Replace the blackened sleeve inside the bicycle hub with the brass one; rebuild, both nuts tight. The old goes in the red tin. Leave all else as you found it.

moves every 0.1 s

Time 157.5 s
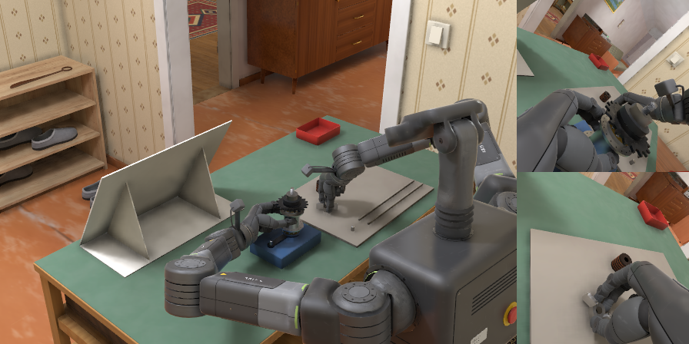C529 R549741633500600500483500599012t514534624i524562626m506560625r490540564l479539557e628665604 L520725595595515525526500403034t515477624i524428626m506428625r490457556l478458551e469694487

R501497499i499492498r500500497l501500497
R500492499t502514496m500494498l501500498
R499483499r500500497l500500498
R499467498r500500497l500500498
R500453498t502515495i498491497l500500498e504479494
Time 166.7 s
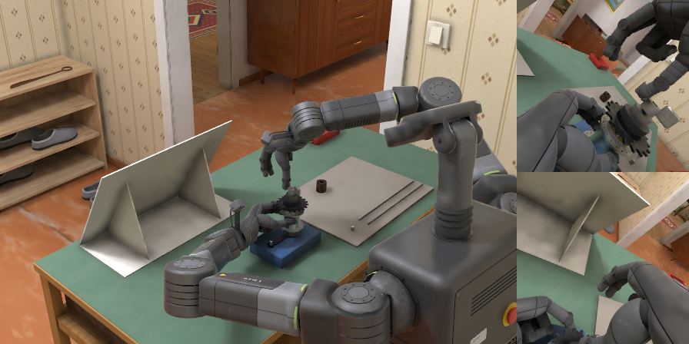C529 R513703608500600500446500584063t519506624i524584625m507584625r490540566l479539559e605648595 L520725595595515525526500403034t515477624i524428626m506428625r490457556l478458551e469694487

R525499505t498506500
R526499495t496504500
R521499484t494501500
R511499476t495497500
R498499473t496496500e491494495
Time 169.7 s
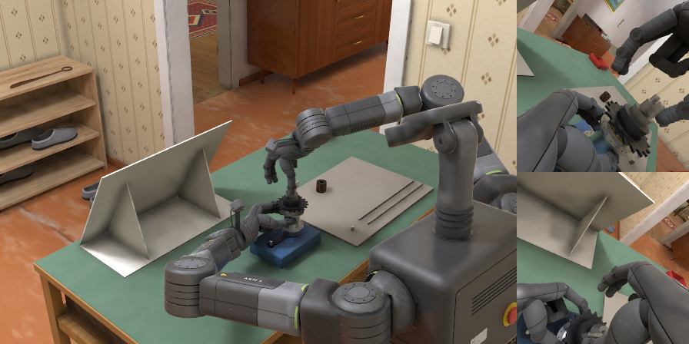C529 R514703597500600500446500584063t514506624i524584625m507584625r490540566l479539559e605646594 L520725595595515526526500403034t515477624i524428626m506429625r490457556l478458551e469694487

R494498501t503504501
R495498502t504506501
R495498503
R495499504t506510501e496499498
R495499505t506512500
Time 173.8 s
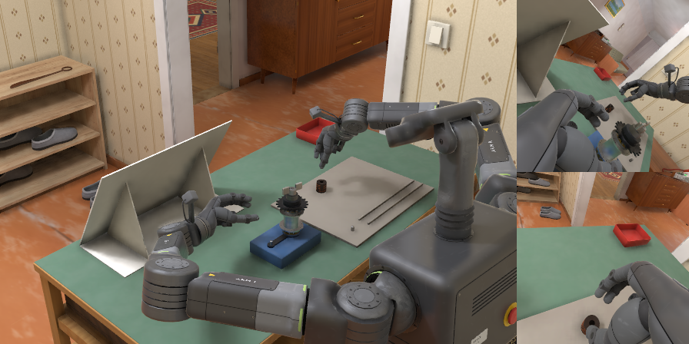C529 R546718658472596500497499600038t515520624i524573626m506573625r490540566l478539559e634665604 L495710579595515526526500403055t515488624i524419626m506419625r490460566l478461559e462681470

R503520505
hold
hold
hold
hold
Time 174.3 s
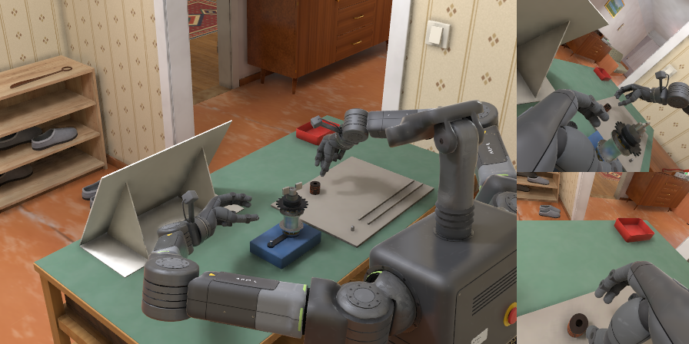C529 R547725660472596500497499600038t515520624i524573626m506573625r490540566l478539559e634667604 L495710579596515525526500403055t515488624i524419626m506419625r490460566l478461559e462681470

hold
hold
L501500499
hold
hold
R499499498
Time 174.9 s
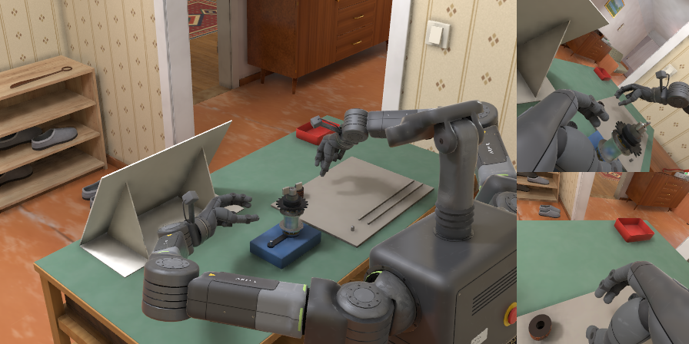C529 R547725660472596500497499600038t515520624i524573626m506573625r490540566l478539559e634667604 L495710580596515525526500403055t515488624i524419626m506419625r490460566l478461559e462681470

R488500493
R477502487
R471502483
R472502484e474497499
R475507485 L500498499
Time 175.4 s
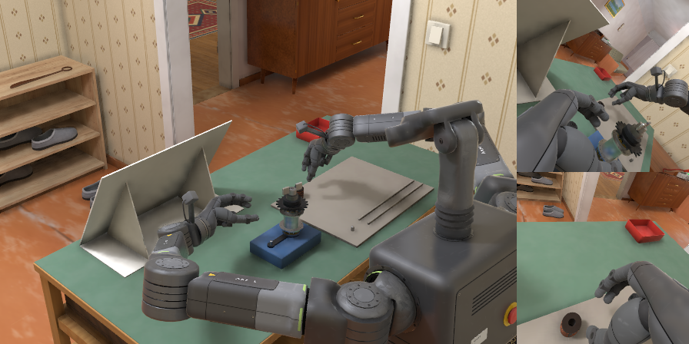C529 R535727654472596500497499600038t515520624i524573626m506573625r490540566l478539559e625667604 L495710580596515525526500403055t515488624i524419626m506419625r490460566l478461559e462681470

R480512488500500500500
R488517492
R495517497500500500500
R500517499
R501514499
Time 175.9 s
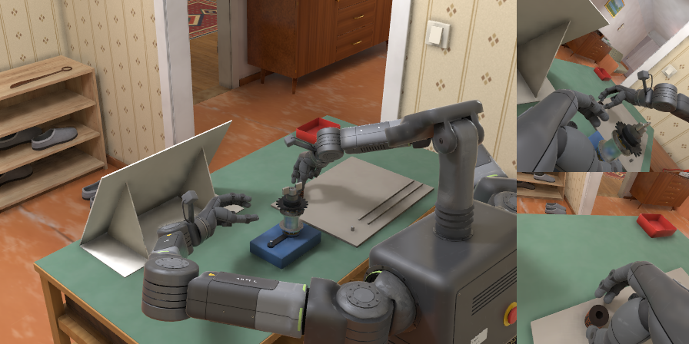C529 R529736651472596499497500600038t515520624i524573626m506573625r490540566l478539559e618670605 L495710580596515525526500403055t515488624i524419626m506419625r490460566l478461559e462681470

R501508499
hold
R500498499
hold
Rt500504500i500496500m500497500
Rt500506500i500494500m500495500
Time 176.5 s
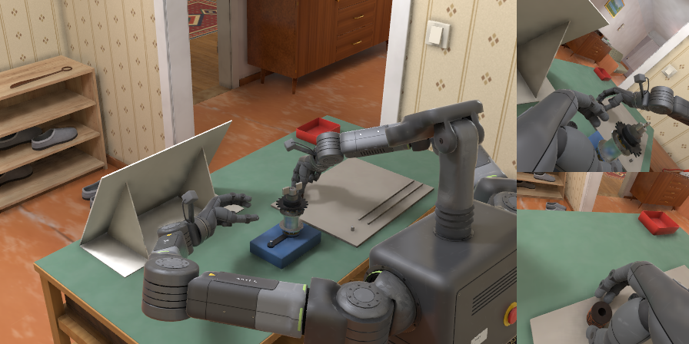C529 R529738651472596500497499600037t515521625i524572626m506573625r490540566l478539559e618672605 L495710580596515526526500403055t515488624i524419626m506419625r490460566l478461559e462681470

Rt500506500i500494500m500495500
Rt500505500i500493500m500495500
Rt500505500i500493500m500495500
Rt500499500i500493500m500495500
Ri500493500m500499500
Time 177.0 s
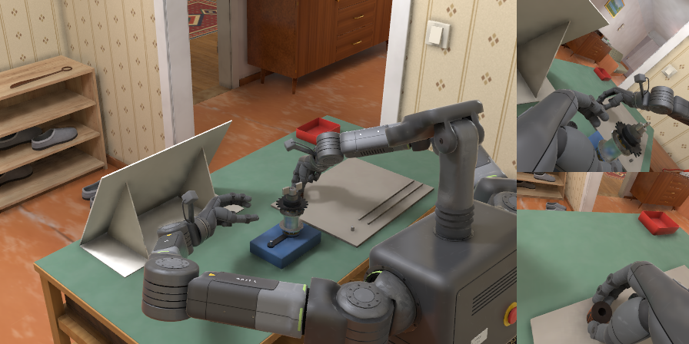C529 R529738651472596500497499600023t515526625i524562626m507566626r490540566l478539559e618672605 L495710579596515526526500403055t515488624i524419626m506419625r490460566l478461559e462681470

Rt501505499i499497499m500498499
Rt501514497i499496498m500496498r500501498l501500499
Rt502517496i499496498m500494498r500500497l501500497
Rt501515496i499495498
Ri499494498r500500497
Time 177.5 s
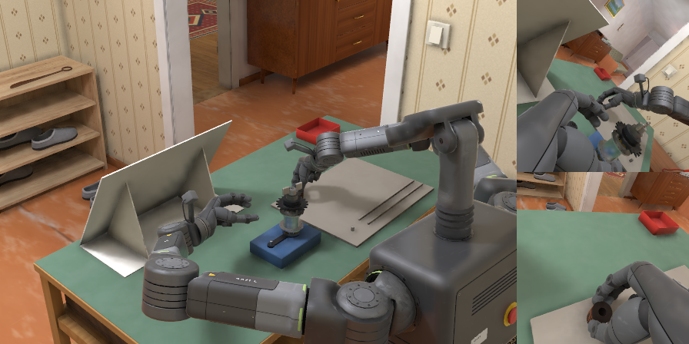C529 R529738651472596500497500600020t515528624i524561626m507565626r490540564l479540557e618672605 L495710579596515525526500403055t515488624i524419626m506419625r490460566l478461559e462681470

R501498500t501513497m499493498r500500497l500500498
R501492499i498493498m499493497r500500497l500500498
R501484500
R504473504t501515496m500492497r500500497l500501498e504486498
R508466511l500501498
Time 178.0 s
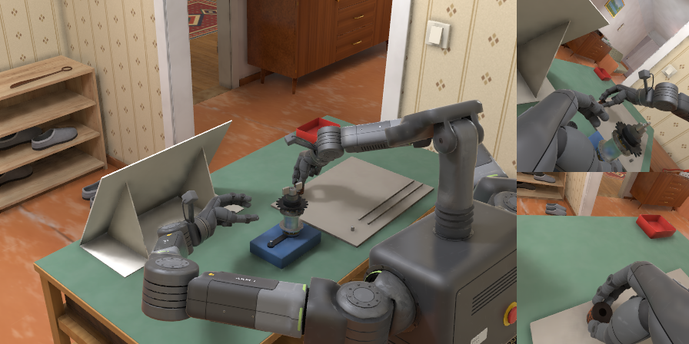C529 R529734651472596499497500600020t515527625i523561626m506565625r490540560l479540555e619669604 L495710580596515525526500403055t515488624i524419626m506419625r490460566l478461559e462681470

R515469523t501517495i499492497m500492497r500501497l500501498
R521478535t501519495i499491497m500491497l500501498
R525486541
R524489540r499501499
R516493524
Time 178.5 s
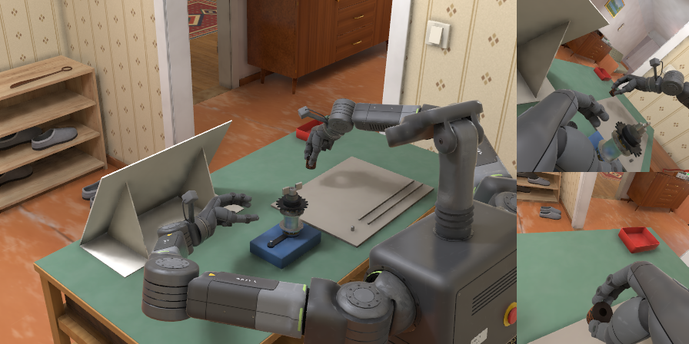C529 R540722670472596499497500600020t514528625i524560625m507565626r490541557l478541551e623668605 L495710580595515526526500403055t515488624i524419626m506419625r490460566l478461559e462681470

R506495507
Rt503518495m499490496r500502499
hold
hold
R500499499
